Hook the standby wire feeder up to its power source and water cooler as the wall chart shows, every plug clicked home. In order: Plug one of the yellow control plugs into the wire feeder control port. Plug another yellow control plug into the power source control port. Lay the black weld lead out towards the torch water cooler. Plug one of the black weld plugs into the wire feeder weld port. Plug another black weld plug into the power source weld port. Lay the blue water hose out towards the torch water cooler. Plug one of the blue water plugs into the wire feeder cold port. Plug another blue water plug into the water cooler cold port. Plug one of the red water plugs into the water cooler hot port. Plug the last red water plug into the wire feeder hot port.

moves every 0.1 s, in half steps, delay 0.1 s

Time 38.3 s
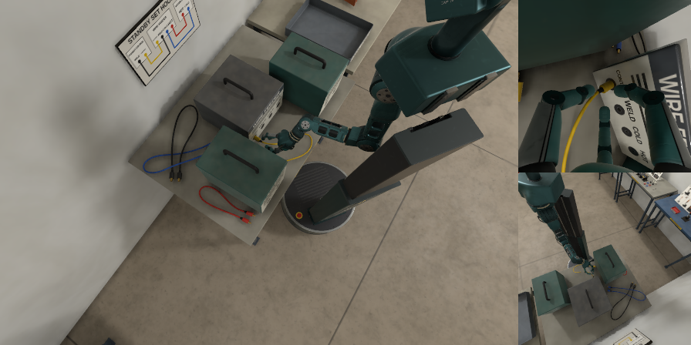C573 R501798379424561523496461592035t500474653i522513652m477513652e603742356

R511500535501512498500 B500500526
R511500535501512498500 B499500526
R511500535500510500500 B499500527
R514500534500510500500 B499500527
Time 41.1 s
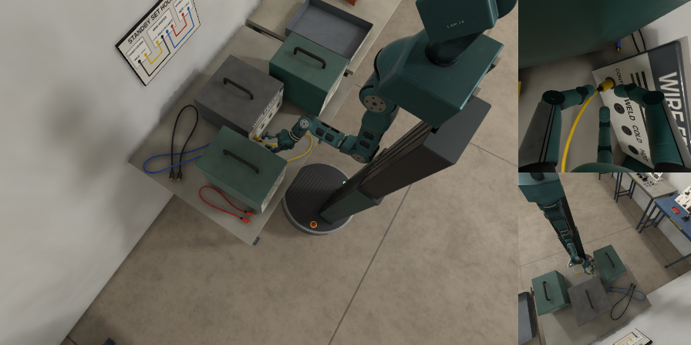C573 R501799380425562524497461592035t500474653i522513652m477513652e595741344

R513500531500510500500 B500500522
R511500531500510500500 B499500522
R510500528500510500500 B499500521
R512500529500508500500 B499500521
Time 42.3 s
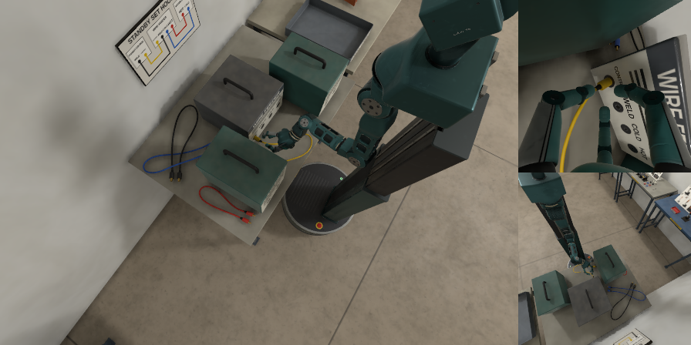C573 R502798381425562525498460592035t500474653i522513652m477513652e592742340

R508500523500508500500 B500500516
R508500523500506500500 B499500516
R508500523500506500500 B499500515
R509500521500506500500 B500500514
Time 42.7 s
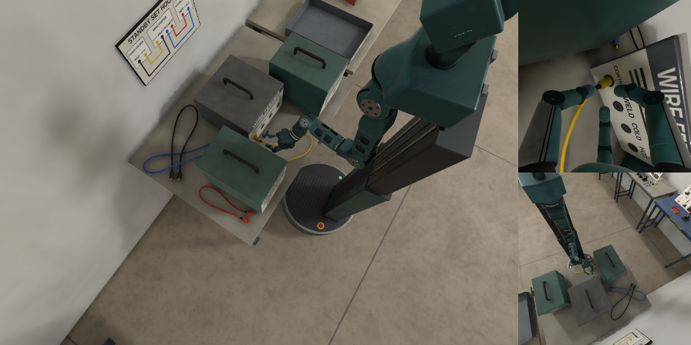C573 R502798382425561525498461592035t500474653i522513652m477513652e591742339

R509500519500508500500 B500500513
R507500520500506500500 B500500513
R505500519500506500500 B499500512
R506500518500506500500 B500500511
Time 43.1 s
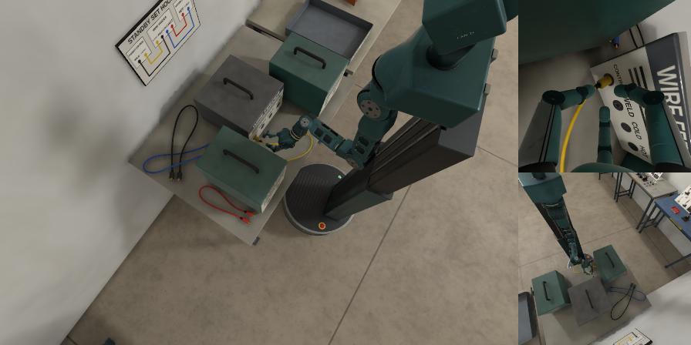C573 R502798383425561525499461592035t500474653i522513652m477513652e590742339

R506500516501506498500 B500500511
R507500514501504498500 B500500511
R505500513500504500500 B499500510
R505500513500504500500 B500500508
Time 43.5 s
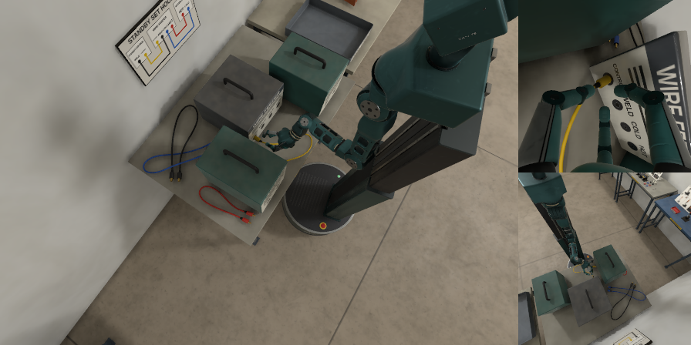C573 R502798383426562526499460592035t500474653i522513652m477513652e590742338

R505500513500504500500 B500500507
R505500513500504500500 B500500507
R504500510500504500500 B499500507
R503500508 B500500506
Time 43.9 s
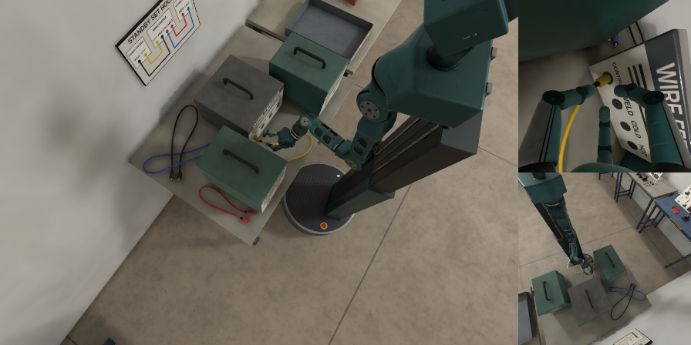C573 R502798384426562526500461592035t500474653i522513652m477513652e590742338

R503500508500502500500 B500500505
R503500508500504500500 B500500504
R503500508 B500500504
R502500505
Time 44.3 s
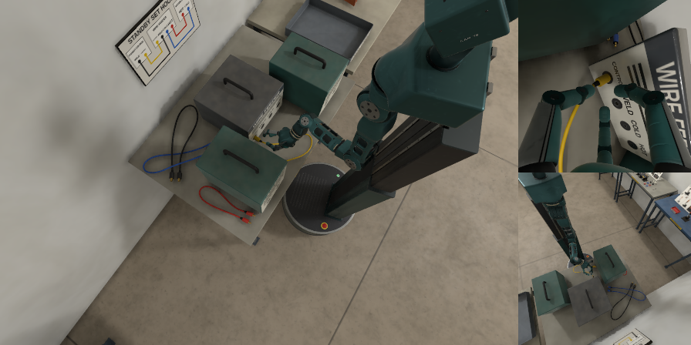C573 R503798384426562527500461592035t500474653i522513652m477513652e589742337

R502500505 B500500502
R502500505500502500500
R499500497500500500500
R494500489500496500500
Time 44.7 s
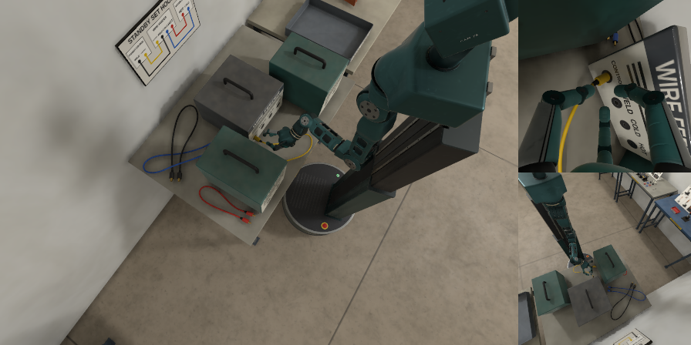C573 R503798384426562527501461592035t500474653i522513652m477513652e589742337

R492500488 B499500498
R494500493 B498500495
R494500498 B497500493
R494500498500498500500 B497500491
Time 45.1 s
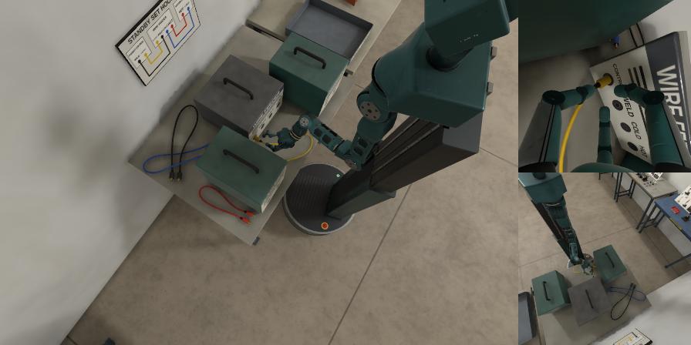C573 R502798383426562526499460592035t500474653i522513652m477513652e590742338

R491500496 B497500490
R488500493500496500500 B496500488
R486500492500496500500 B495500487
R485500489500496500500 B495500486
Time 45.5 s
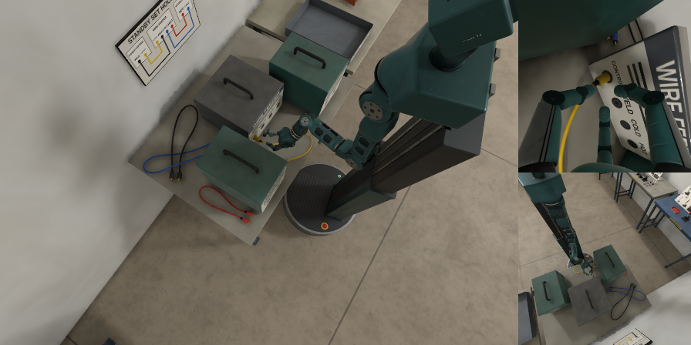C573 R503799384426562527500460592035t500474653i522513652m477513652e591742339

R483498489500496500500 B494500484
R479498487500494500500 B494500482
R478500486500494500500 B493500481
R477500482500492500500 B493500480
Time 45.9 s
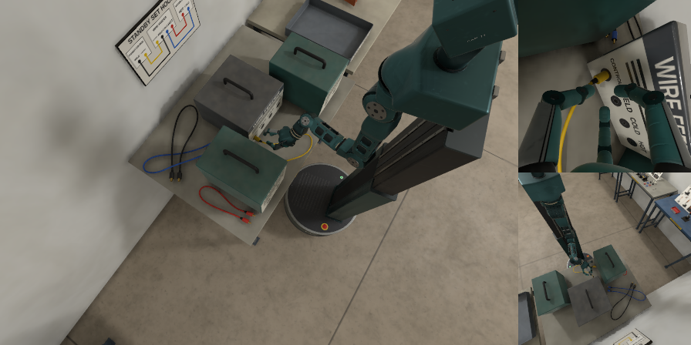C573 R503798386427562528502460592035t500474653i522513652m477513652e592743341

R475500481499492502500 B492500479
R474500480499492502500 B492500478
R474500480500492500500 B491500477
R472500478500490500500 B491500477
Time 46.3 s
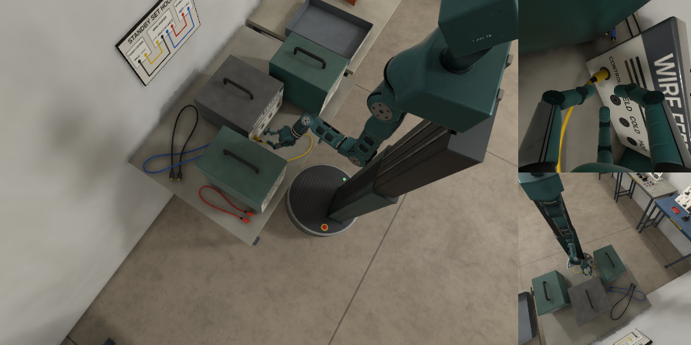C573 R503798386426561529503460592035t500474653i522513652m477513652e594743342

R471500477500490500500 B491500476
R471500477500490500500 B491500475
R471500477500490500500 B491500474
R469500476500490500500 B491500474
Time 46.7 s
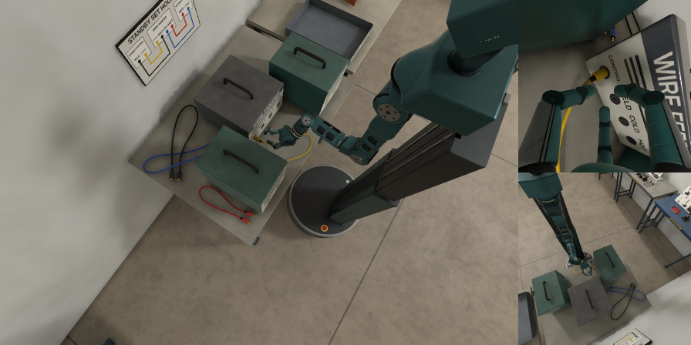C573 R504799387427562529503460592035t500474653i522513652m477513652e596743344

R467498475500490500500 B491500474
R468498474500490500500 B490500474
R468500472500490500500 B490500475
R468500472500490500500 B491500475
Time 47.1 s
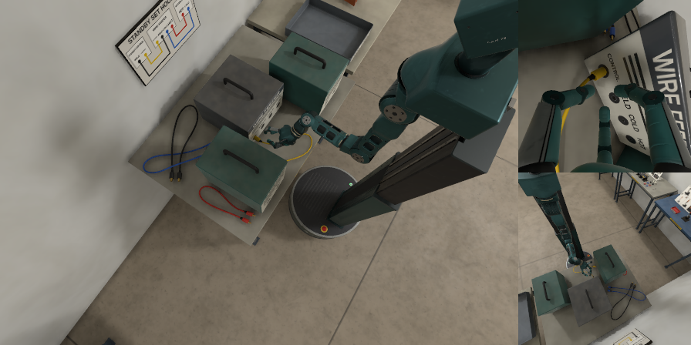C573 R504798387427562529503460592035t500474653i522513652m477513652e597743346

R470500474498488499500 B491500475
R469500476497488501500 B491500475
R469500476499490502500 B491500476
R470500472500490500500 B492500477
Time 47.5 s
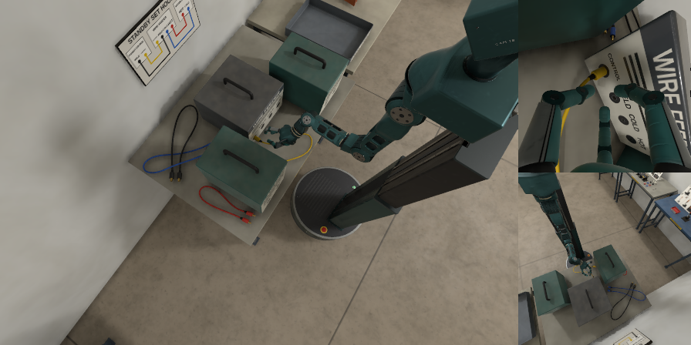C573 R504799387427562529503461592035t500474653i522513652m477513652e598743347

R472500473500490500500 B492500478
R471500475500490500500 B492500479
R473500476500492500500 B492500480
R475498477500492500500 B493500481
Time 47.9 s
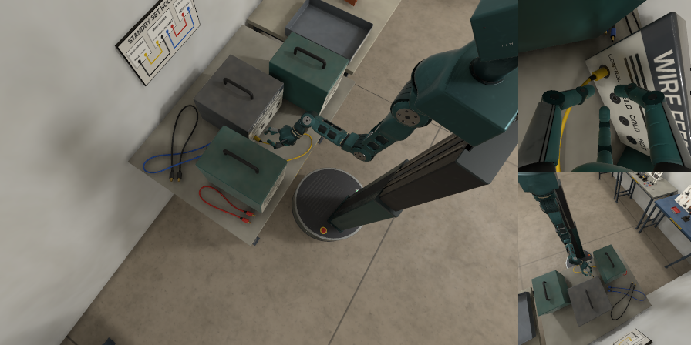C573 R504799387427562528502460592035t500474653i522513652m477513652e599743348

R477500477500492500500 B494500482
R476500479500492500500 B494500484
R478500480500492500500 B494500485
R482500482500492500500 B495500487
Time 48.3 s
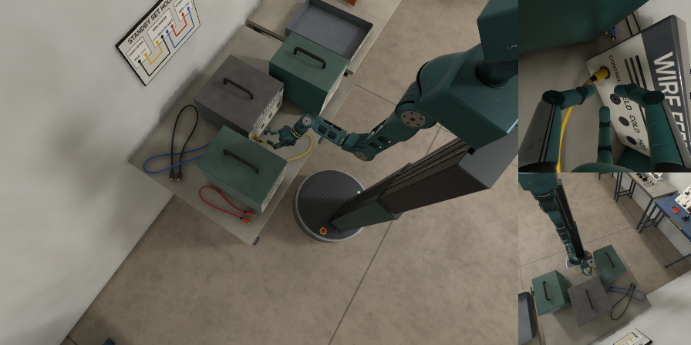C573 R504798386426562528502460592035t500474653i522513652m477513652e599743348

R484500482500494500500 B496500488
R485500483498494499500 B497500490
R486500486498494499500 B497500492
R488500486 B497500494
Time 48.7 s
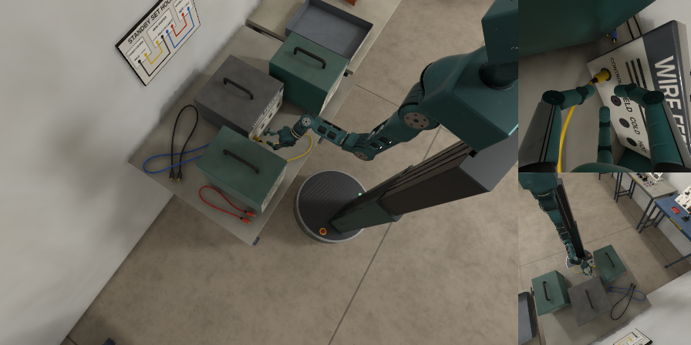C573 R503798385426562527501460592035t500474653i522513652m477513652e599743348

R490500487500496500500 B498500496
R493500491 B499500497
R495500491
R496500494500498500500
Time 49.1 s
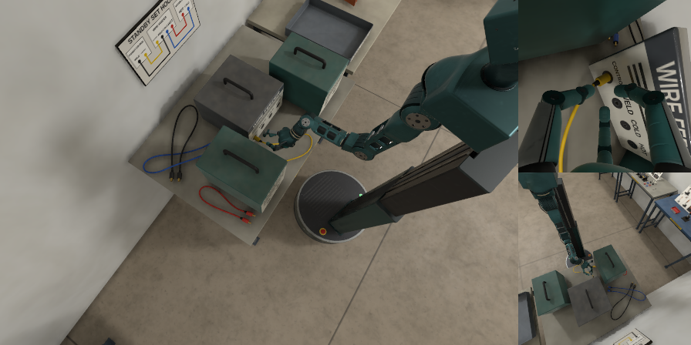C573 R503799383426562526500461592035t500474653i522513652m477513652e599743348

R498500495
hold
hold
R503500497500498500500
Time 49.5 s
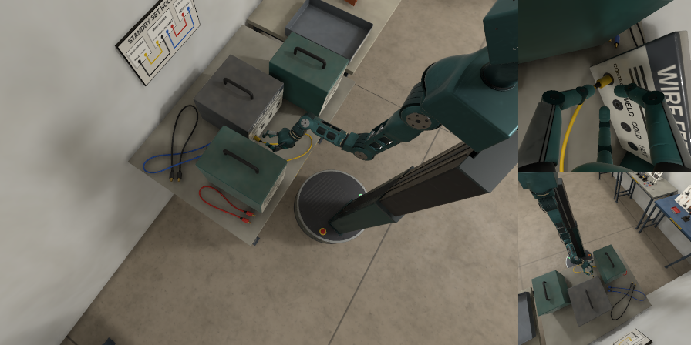C573 R502799383426562526499460592035t500474653i522513652m477513652e599743348

R515498480500486500500
R528496464499474502500
R537496453499468502500
R540496450499466502500
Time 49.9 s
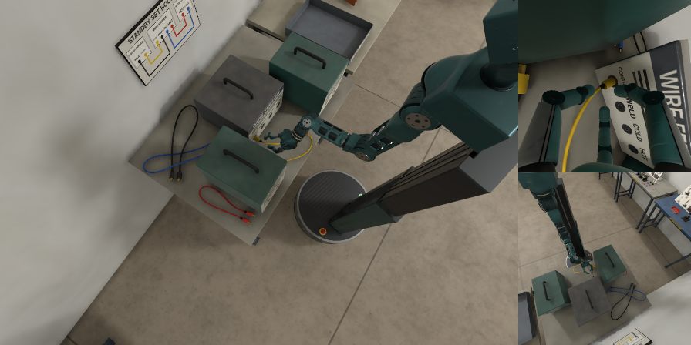C573 R506798377423561516488461591035t500474653i522513652m477513652e602743346

R540496452499464502500
R538498451499464502500
R538500451499464502500
R538504451499464502500
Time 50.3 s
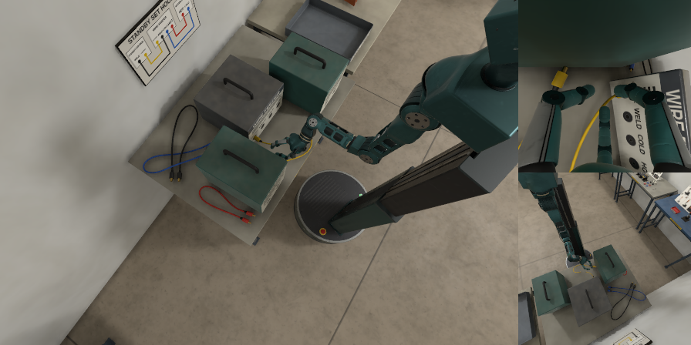C573 R514797366420560496466461585035t500474653i522513652m477513652e606743344

R535508452499466502500
R534516456500466500500
R527534466500464500500
R516550478499466502500
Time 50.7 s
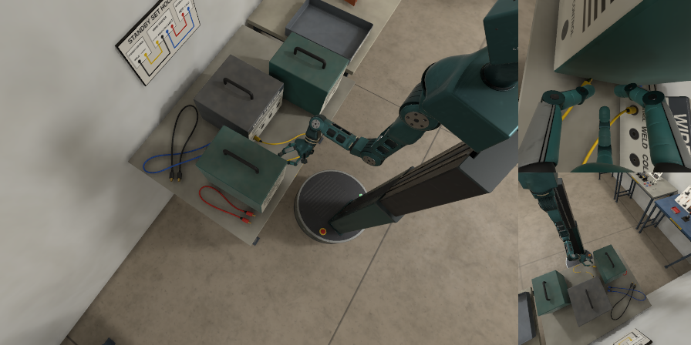C573 R522800356423560476446460574035t500474653i522513652m477513652e606743343

R506558492499472502500
R501552498500480500500
R500532500
R500512500503496499500
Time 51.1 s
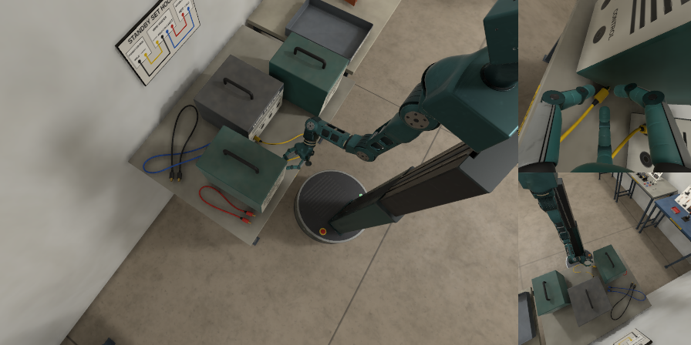C573 R523811354428558462434460564035t500474653i522513652m477513652e600743349

hold
R502498501500500500500
hold
hold
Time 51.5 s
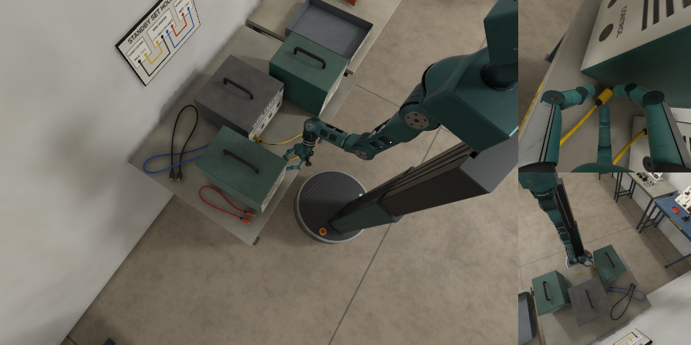C573 R523811354428559462434459563035t500474653i522513652m477513652e599743349

R471506507500502500500
R446512514500504500500
R444526516
R463540511501502498500
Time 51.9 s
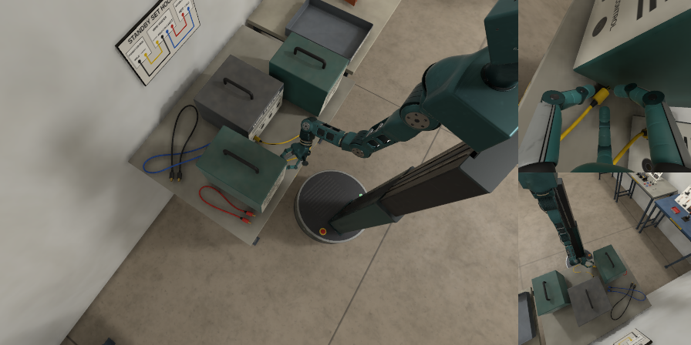C573 R515814356428558463435460564035t500474653i522513652m477513652e592741354

R482542506
R496536500t500504499i498499500m502499500
R503522499t500509499i493496500m506496500
R502510501t500512500i490494500m510494500
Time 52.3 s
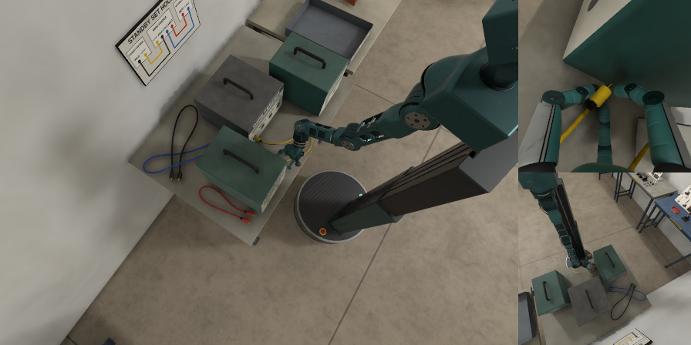C573 R513821356428559464435460564032t500476652i521512652m478513652e585739358

R502506501t500504500i493496500m507496500
R500506500t500503498i495497497m506497497
Rt500509494i489493492m512493492
Rt500513492i484491489m517490489
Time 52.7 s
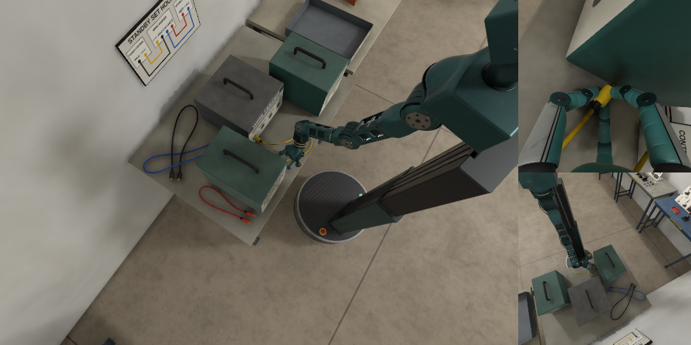C573 R513822357427559464435459564021t500481652i515509652m483510653e584739359

Rt500513493i488493492
Ri492495496
Rm516490491
hold
Ri493495496m516489491
Rm515489490
Rm515489490
R504490502m515488490
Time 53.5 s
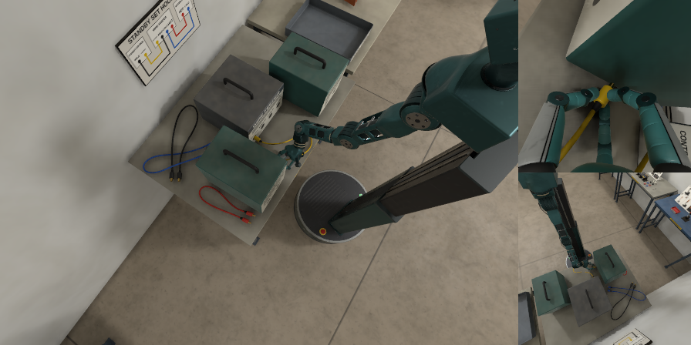C573 R513822357428559464435459564017t500482651i512507649m483510651e584739359

R509478504i493495497m515488491
R518464508500502500500i494496497m515488490
R527456509t500513493i495496497m515488490
R533454509m515487490
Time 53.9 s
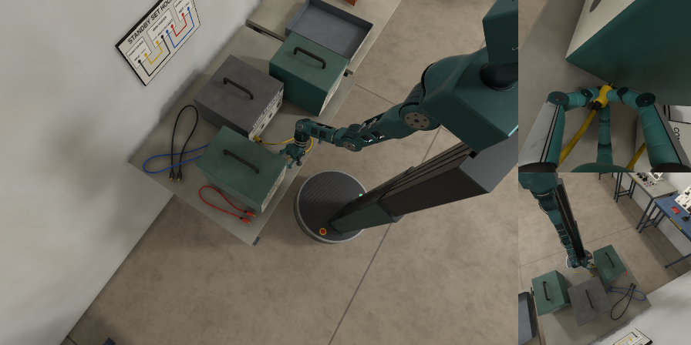C573 R515817358428559464435460565017t500482651i511506649m483510651e592741354

R533460509i495496497m515487490
R522478505i496497498m514486490
R508492501t499513493i496497498m514486490
Rt499511495i499498500m512487492
